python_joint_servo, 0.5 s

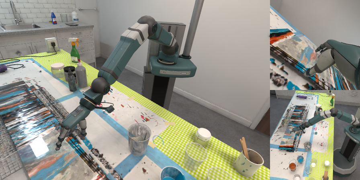R joints 39 57 72 -5 4, 676 -470 85, 27 -16 -95, 71 -64 31, 59, tips 15 -3 125, 15 97 125, 7 44 74. Torso joints 671. Camera 1047 -266 561, -84 5 -53, 2 100 6
arm.servo_j([0.674, 1.003, 1.263, -0.084, 0.072])
arm.gripper.move(0.059)
arm.move_thumb(0.015, -0.003, 0.125)
arm.move_index(0.015, 0.097, 0.125)
arm.move_middle(0.007, 0.044, 0.074)
torso.move(0.671)

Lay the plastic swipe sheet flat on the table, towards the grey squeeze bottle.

arm.servo_j([0.680, 1.088, 1.203, -0.055, 0.061])
arm.gripper.move(0.049)
arm.move_thumb(0.015, 0.006, 0.126)
arm.move_index(0.015, 0.088, 0.127)
arm.move_middle(0.006, 0.044, 0.071)
